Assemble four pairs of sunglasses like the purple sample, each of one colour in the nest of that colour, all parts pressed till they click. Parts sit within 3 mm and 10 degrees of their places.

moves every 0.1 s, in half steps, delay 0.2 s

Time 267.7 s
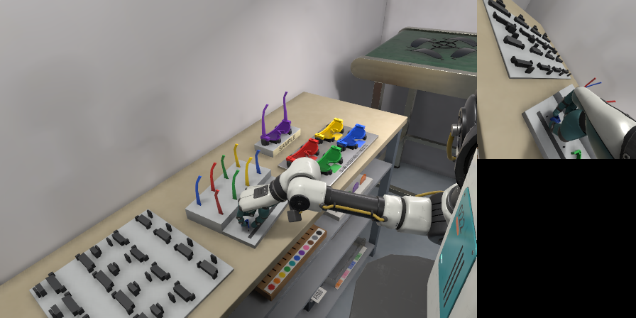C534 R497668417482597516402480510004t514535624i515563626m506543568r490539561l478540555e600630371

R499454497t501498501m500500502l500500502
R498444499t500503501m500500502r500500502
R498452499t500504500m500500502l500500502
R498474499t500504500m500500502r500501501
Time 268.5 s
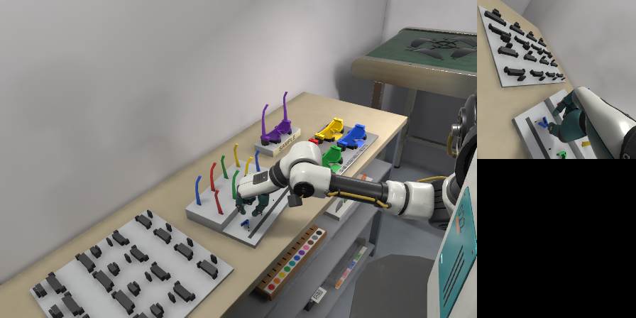C534 R497657417482597516402481510005t515532625i515562626m507544573r490540566l478539559e602626377

Rt499499500i500501500m500500501
Rt499491502i500511502m499500510
Rt499475502i500524502m498510530
Rt500463499i506533500m497534546
Rt501465496i505530497m500553539
Rt501477496i506521496m501551520
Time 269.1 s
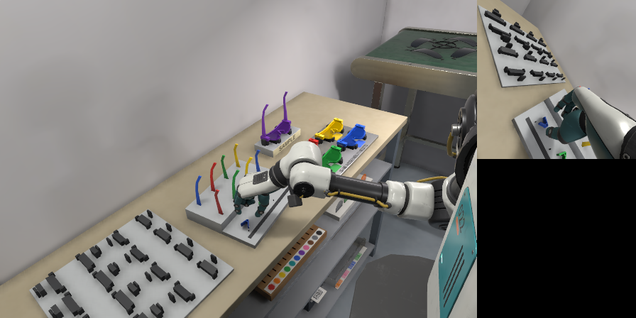C534 R497657417482597516402481510031t514517627i515579628m505547595r490540566l479539560e602626377

Ri504511498m502530504
Rm501514499
Rm501506500
R499496497t500504501i501497501m501497500
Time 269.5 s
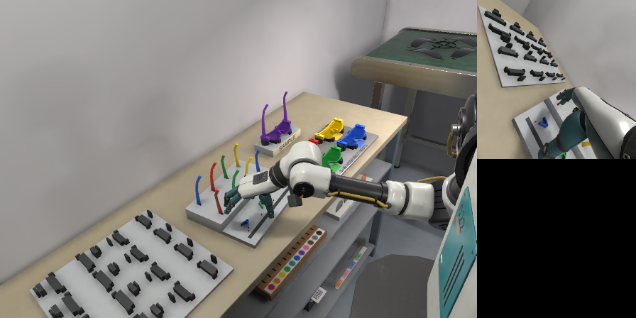C534 R497657417482597516402481510096t515488623i523606624m506602625r490540566l479539560e602626377

R499476497t500518501i500485501m500487500
R498446499t500517501m500488500
R496418500500504500500t500514500i500488500m500488500
R494400499498508499500t499514500i500489500m500488500
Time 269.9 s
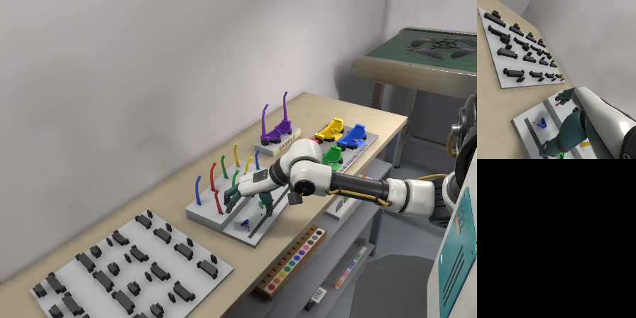C534 R497654417482597516402480510083t515498624i524596626m506597625r490540566l479539560e602625378

R487412499496524500500t499515500i500488500m500488500
R477440500493542500500t500515500i500489500m500488500
R469468500493554500500t500511500i500488500m500488500
R468486499493560500500t500509500i500488500m500488500
